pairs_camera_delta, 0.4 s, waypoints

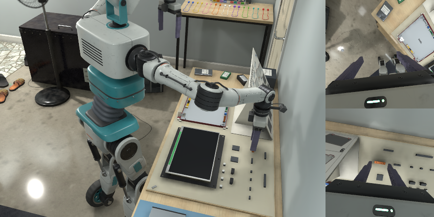R 402 153 1439, -2 82 58, -25 55 -79, 60. L 35 -424 1795, -1 82 58, 64 45 -62, 128. Base. Camera 1003, 1 -82 -58

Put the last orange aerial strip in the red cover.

R: position x=+0 y=+16 z=+12 rotation rx=+0.1 ry=+0.1 rz=+0.1 | L: position x=+0 y=+0 z=+0 | base forward=+0 left=+0 turn_left=+0.0
